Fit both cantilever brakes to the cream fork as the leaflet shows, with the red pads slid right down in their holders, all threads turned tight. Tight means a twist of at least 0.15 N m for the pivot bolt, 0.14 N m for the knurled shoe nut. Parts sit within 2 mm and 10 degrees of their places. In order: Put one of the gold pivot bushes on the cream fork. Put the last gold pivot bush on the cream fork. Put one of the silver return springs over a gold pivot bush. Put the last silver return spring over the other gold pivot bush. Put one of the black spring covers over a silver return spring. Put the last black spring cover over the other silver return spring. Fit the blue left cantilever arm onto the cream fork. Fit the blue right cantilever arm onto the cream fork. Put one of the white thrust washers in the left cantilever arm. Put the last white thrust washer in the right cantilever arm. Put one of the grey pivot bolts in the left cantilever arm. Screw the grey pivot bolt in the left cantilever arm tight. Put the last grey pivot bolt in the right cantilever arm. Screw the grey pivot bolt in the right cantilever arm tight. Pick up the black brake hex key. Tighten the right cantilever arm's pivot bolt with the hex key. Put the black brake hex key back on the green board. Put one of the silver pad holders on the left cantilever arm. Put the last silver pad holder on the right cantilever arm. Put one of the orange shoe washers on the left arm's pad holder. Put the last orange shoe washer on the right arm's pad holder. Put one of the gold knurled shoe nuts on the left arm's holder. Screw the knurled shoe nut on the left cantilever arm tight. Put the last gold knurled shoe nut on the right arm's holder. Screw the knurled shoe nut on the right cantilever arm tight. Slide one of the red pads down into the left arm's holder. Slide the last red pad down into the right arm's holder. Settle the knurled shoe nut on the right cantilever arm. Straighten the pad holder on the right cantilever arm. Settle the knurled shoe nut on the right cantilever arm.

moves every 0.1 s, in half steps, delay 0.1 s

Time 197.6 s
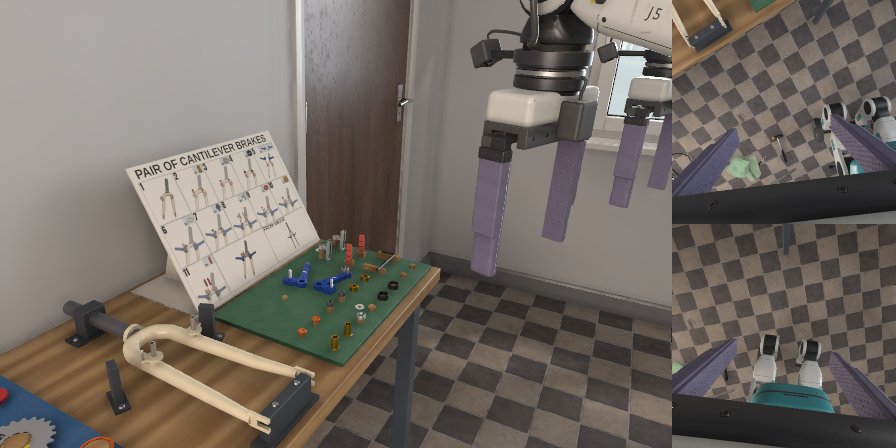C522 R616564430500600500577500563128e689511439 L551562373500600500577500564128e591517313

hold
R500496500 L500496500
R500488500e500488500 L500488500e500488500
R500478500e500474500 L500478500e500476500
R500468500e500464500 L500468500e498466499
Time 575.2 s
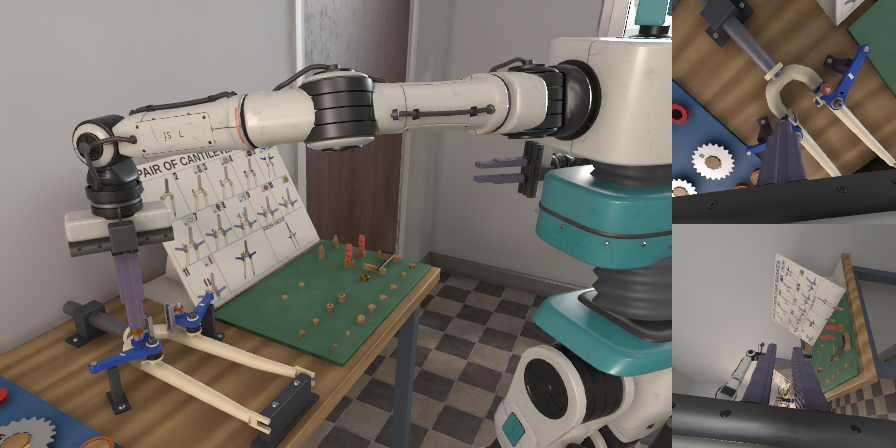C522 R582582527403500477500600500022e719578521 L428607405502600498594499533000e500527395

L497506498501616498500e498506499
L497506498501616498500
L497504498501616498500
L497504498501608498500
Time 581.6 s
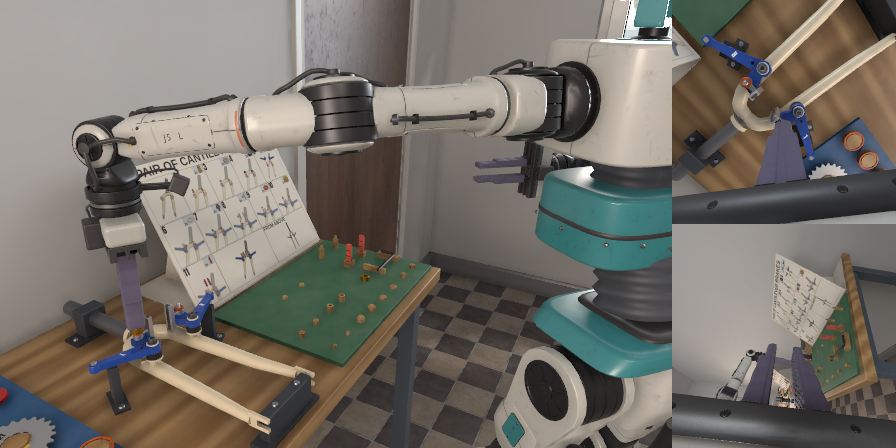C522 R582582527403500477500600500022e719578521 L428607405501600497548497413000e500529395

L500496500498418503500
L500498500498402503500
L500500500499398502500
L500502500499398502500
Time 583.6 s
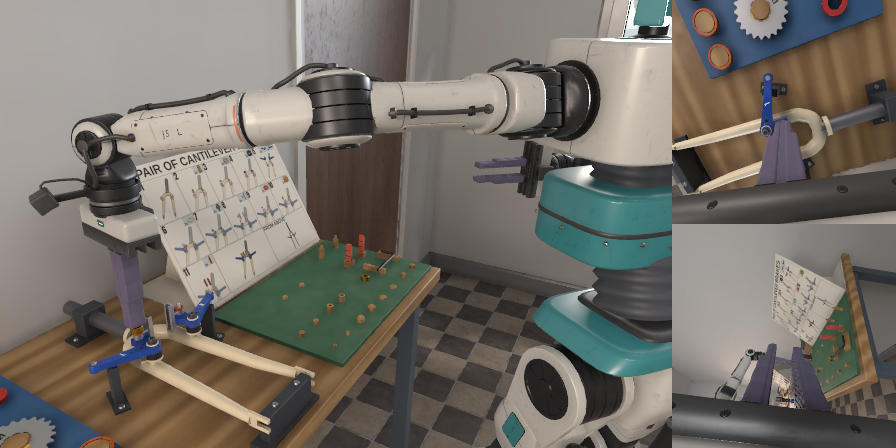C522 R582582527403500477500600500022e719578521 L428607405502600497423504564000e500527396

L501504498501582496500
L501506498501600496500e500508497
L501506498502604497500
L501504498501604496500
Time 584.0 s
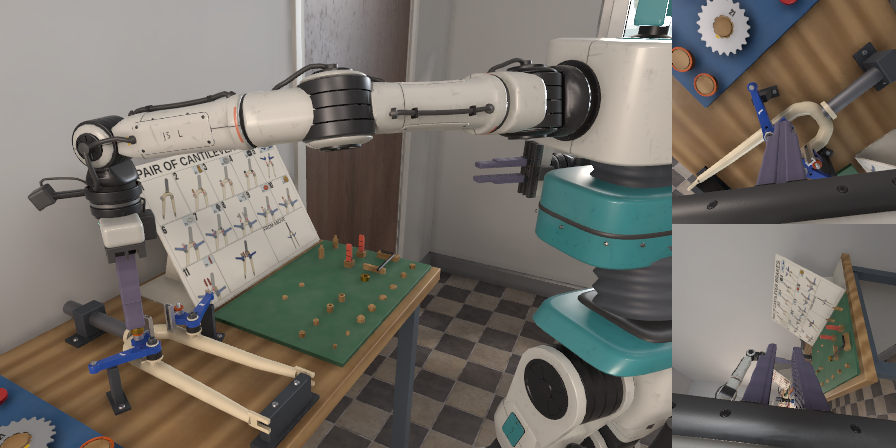C522 R582582527403500477500600500022e719578521 L427607405501600497463503593000e500528395

L500506497500604497500
L500506497500606497500
L501504496500606497500
L499506494500604497500
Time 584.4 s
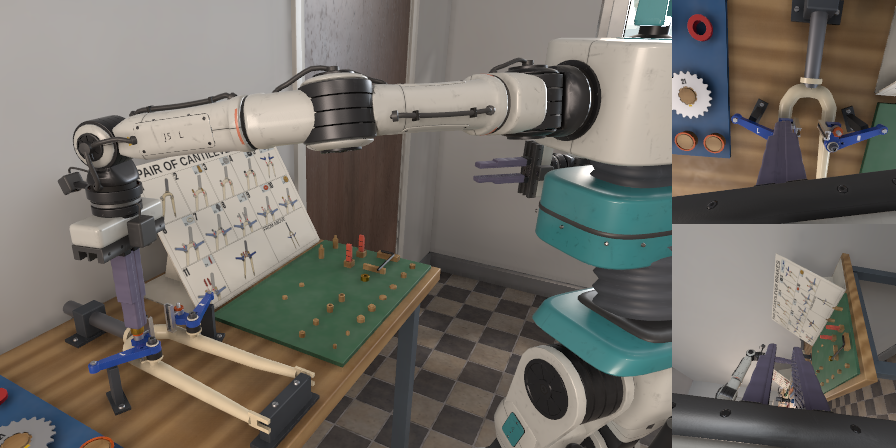C522 R582582527403500477500600500022e719578521 L428607405501600498539502592000e500528395

L500506493500604497500
L500506493500604497500
L500506493500604497500
L499506492500604497500
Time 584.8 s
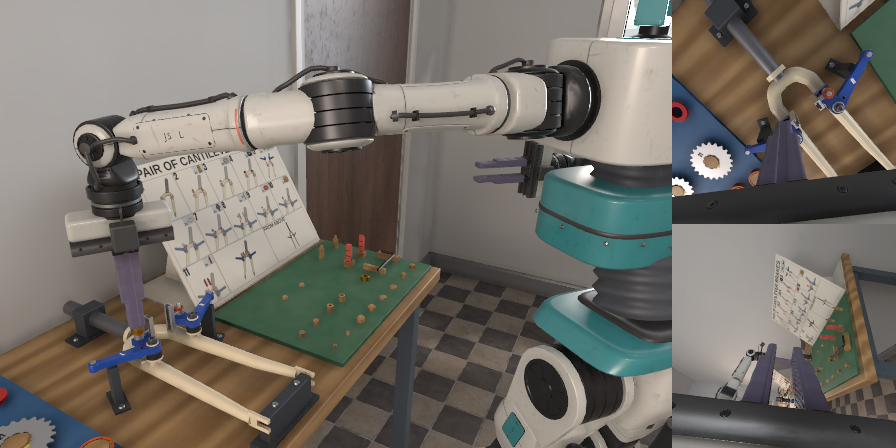C522 R582582527403500477500600500022e719578521 L428607406501600498593500538000e500528395

L499506492500604497500
L499506494500604497500
L498506496500606497500e501508496
L496506495501606498500
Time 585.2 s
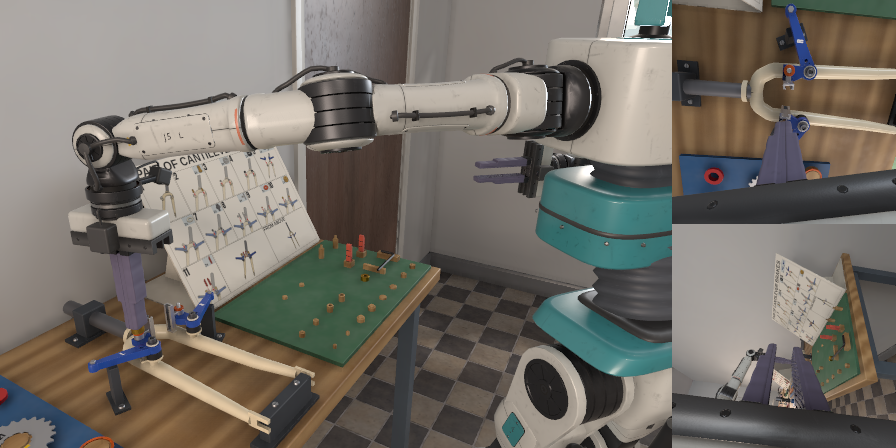C522 R582582527403500477500600500022e719578521 L428607405502600498592497462000e500528395

L497504498501596498500
L496496495500560500500
L498488496500522500500
L501488498
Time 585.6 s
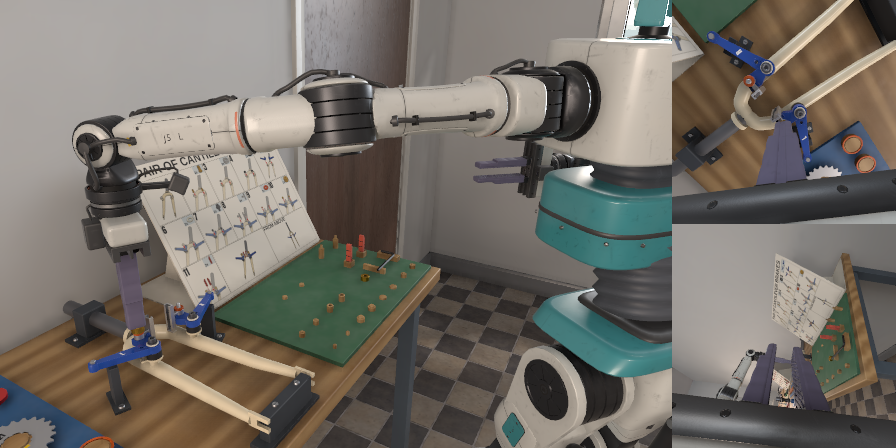C522 R582582527403500477500600500022e719578521 L427606404502600497549497413000e500529395

hold
hold
hold
L500500500500460500524
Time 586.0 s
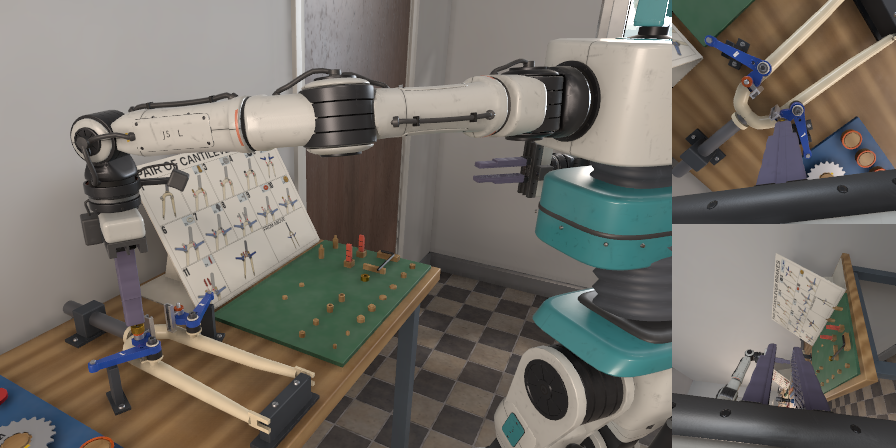C522 R582582527403500477500600500022e719578521 L428605405501600497549497413000e500529394

L501500498500420500500
L502500497500406500500
L502500497500406500500
L502500497500406500500
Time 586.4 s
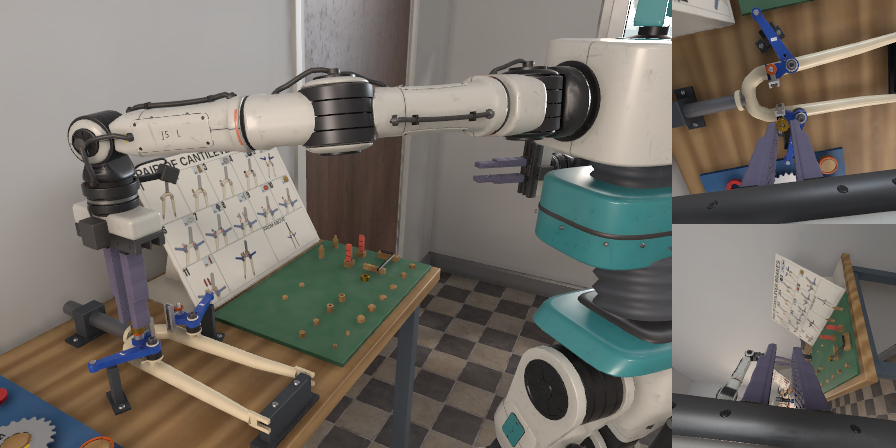C522 R582582527403500477500600500022e719578521 L428605404503600499592497461024e500528395

L502500497500412500500
L501500498500446503500
L497500500501482506500
hold
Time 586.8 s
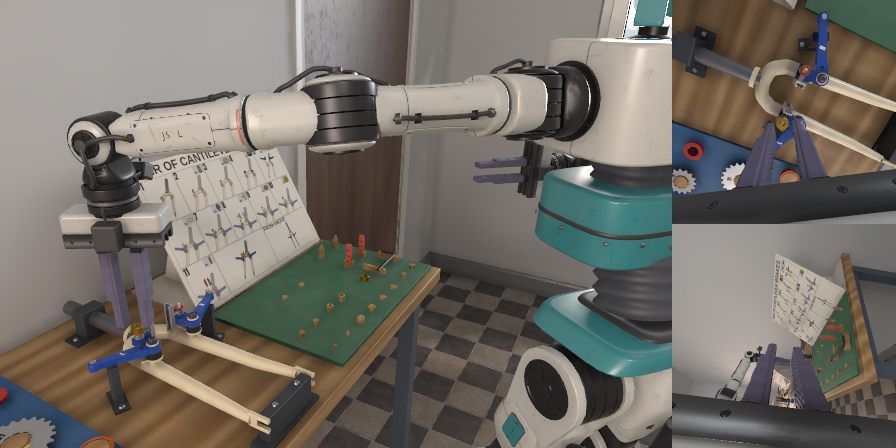C522 R582582527403500477500600500022e719578521 L428605404501600500600499503024e501528394

hold
L500500500500500500500
hold
L500502500
L502510501
L502518501
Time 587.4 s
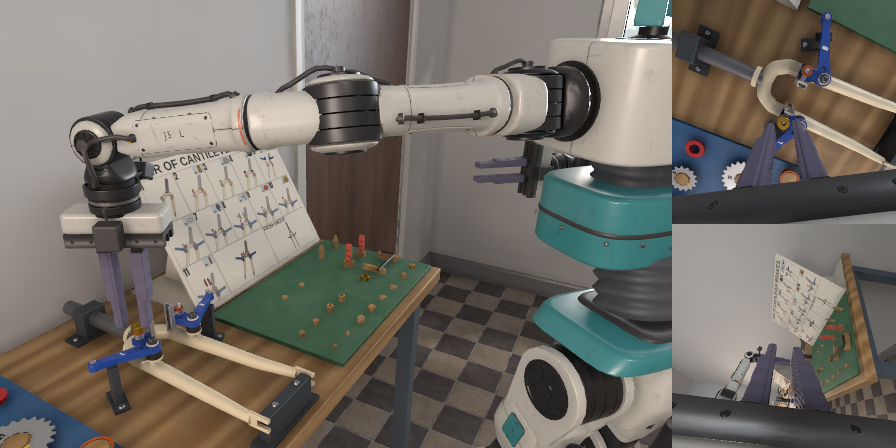C522 R582582527403500477500600500022e719578521 L428605404500600500600500503024e501528393

L500518500
L499512502
L500506500
hold
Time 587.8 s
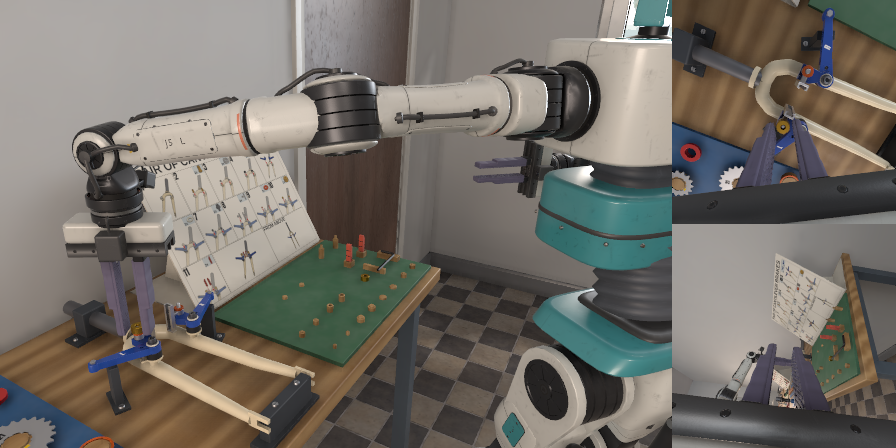C522 R582582527403500477500600500022e719578521 L428609404500600500600500503024e501528393

hold
hold
L500500500500500500476
hold
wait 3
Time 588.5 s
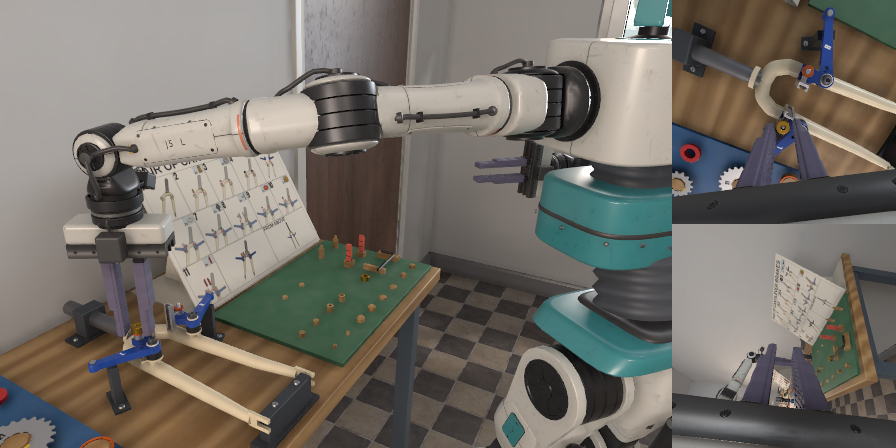C522 R582582527403500477500600500022e719578521 L428609404500600500600500503019e501528393

hold
L500500500500508500500
L498500499500524500500
L498500499499534502500
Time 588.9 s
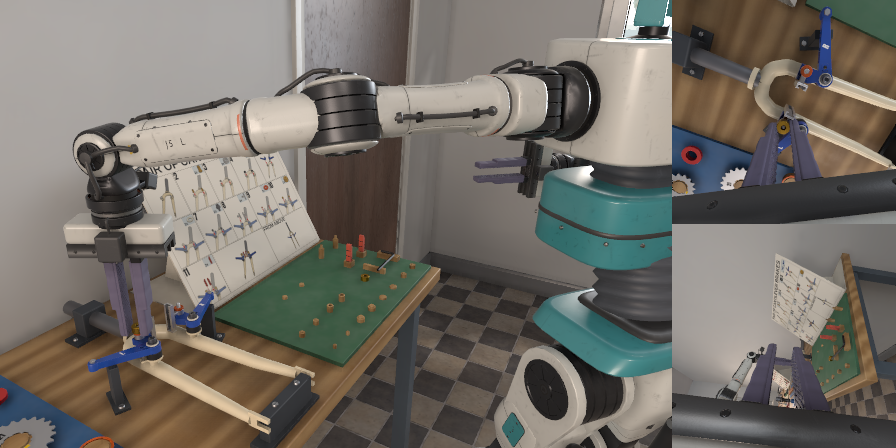C522 R582582527403500477500600500022e719578521 L428609404500600500600500498017e501528393

L497502500499538502500
L497502500500538500500
L497502500500538500500
L497500500500538500500
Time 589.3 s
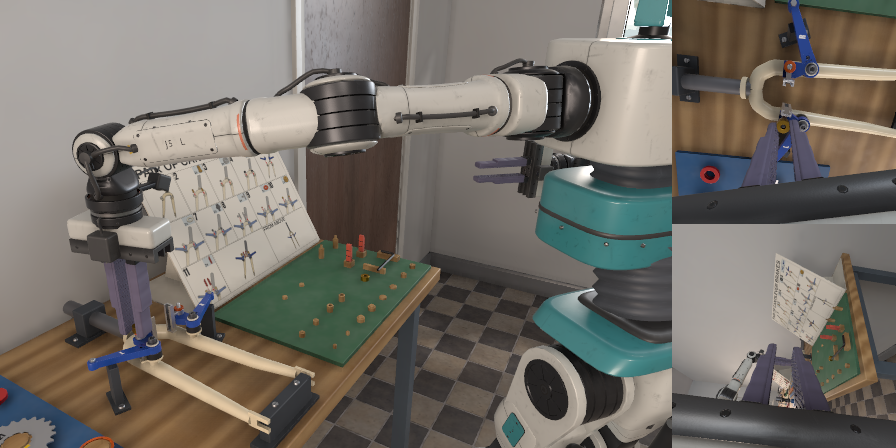C522 R582582527403500477500600500022e719578521 L428609404500600500594500467016e501528394

L497500500500538500500
L497500500502538501500
L497500500502540501500
L499500502499530502500
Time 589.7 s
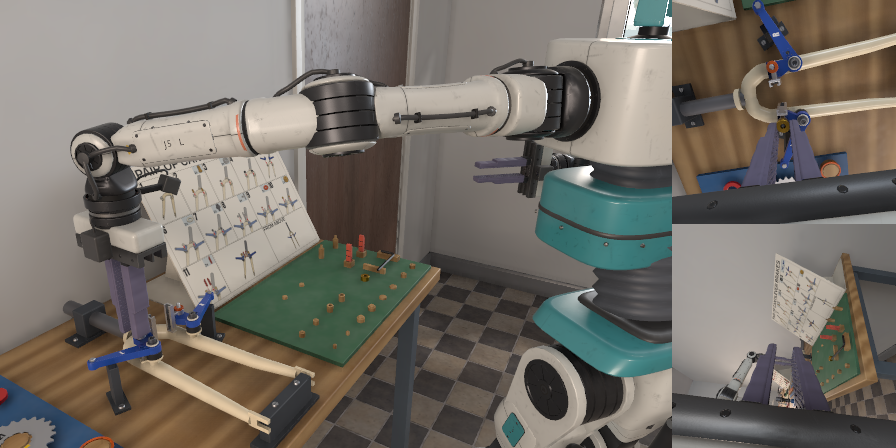C522 R582582527403500477500600500022e719578521 L427609404500600501581500441017e501529394

L499502502499514502500
hold
hold
L500502500500502500510
L500502500500502500507
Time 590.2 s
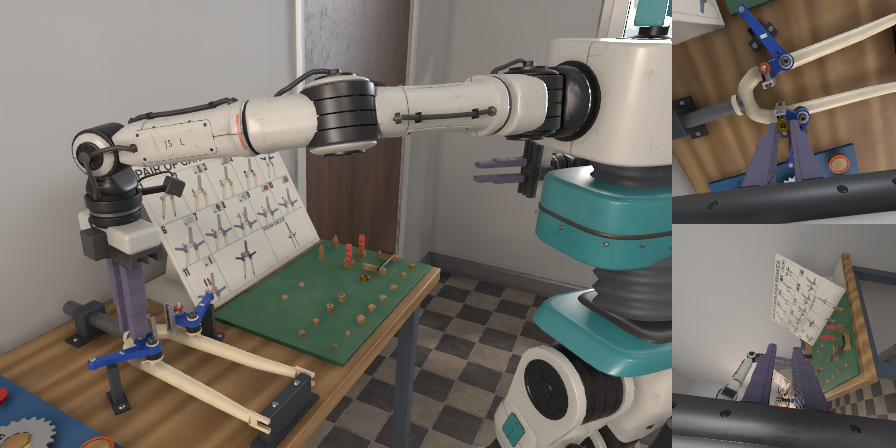C522 R582582527403500477500600500022e719578521 L427609404500600500577500436017e501528394

hold
L500500500
L500498500500496500500
L501500498500472500500
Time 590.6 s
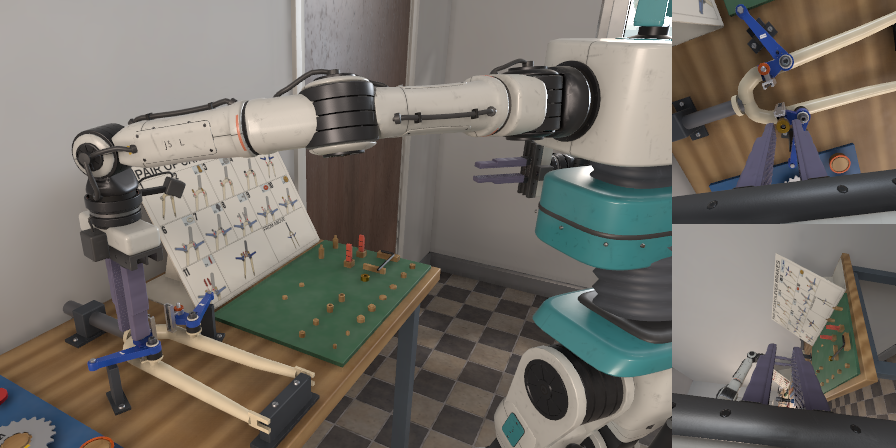C522 R582582527403500477500600500022e719578521 L427609404500600500577500436024e501528394

Re498500499 L503500500500448500500e502506497
L504500498500440500500
L504500498500438500500
L504500498500436500500
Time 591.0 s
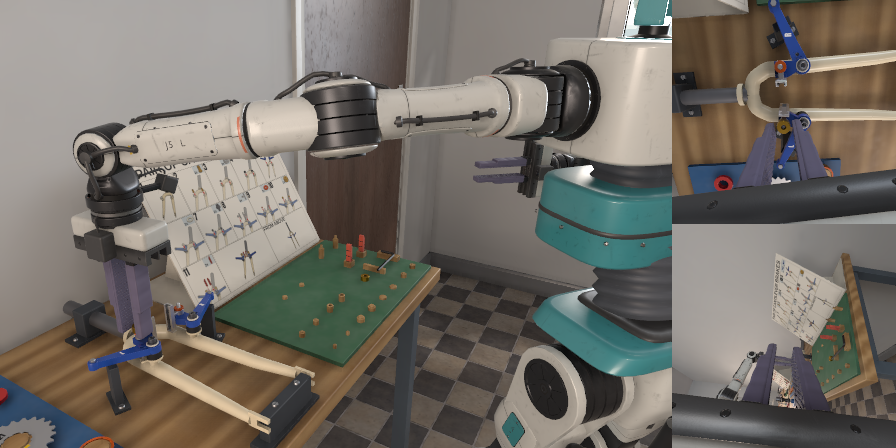C522 R582582527403500477500600500022e719578520 L428609404500600500593500463024e501529393

L502500501500442500500
L502500501500464500500
L500500503
hold
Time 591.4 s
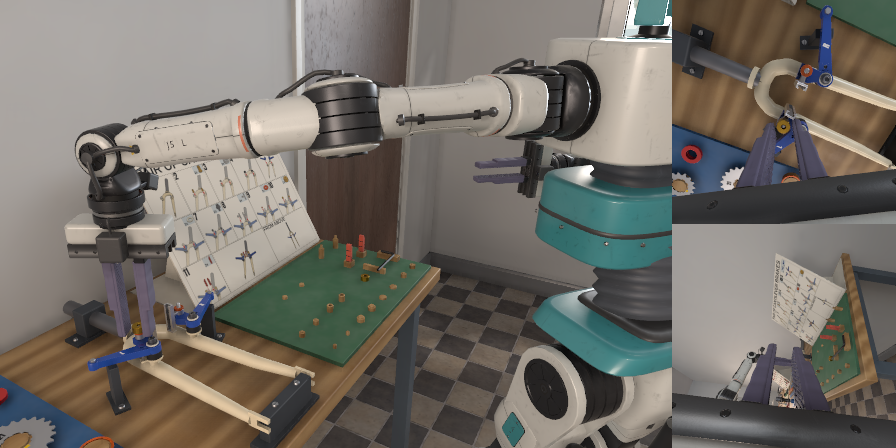C522 R582582527403500477500600500022e719578520 L428609404500600500600500503024e502529392

hold
L500500500500500500476
hold
hold
hold
